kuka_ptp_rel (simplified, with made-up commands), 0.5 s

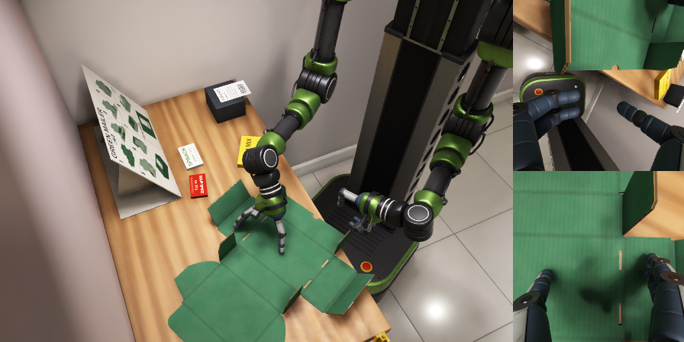R joints -11 4 92 38 -72 80, 567 -74 19, 43 1 -90, 11 -99 4, 126, tips 0 -76 145, 12 74 147, -12 73 147. L joints 9 -16 105 76 -97 86, 363 76 47, 4 -59 -81, 0 -81 59, 47, tips 0 32 129, 12 -31 131, -12 -32 131. Torso joints 658. Base. Camera 1060 364 1158, -46 -41 -79, -66 75 -1

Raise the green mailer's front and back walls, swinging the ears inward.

R: PTP_REL {A1 -5.50, A2 2.24, A3 0.69, A4 -3.23, A5 1.07, A6 6.61}
R: GRIP(125.8)
R: SET_thumb({thumb_x 0.0, thumb_y -4.8, thumb_z -2.0})
R: SET_middle({middle_x 0.0, middle_y 3.0, middle_z -1.5})
L: PTP_REL {A1 0.09, A2 -0.11, A3 0.07, A4 0.01, A5 -0.06, A6 -0.10}
L: GRIP(46.8)
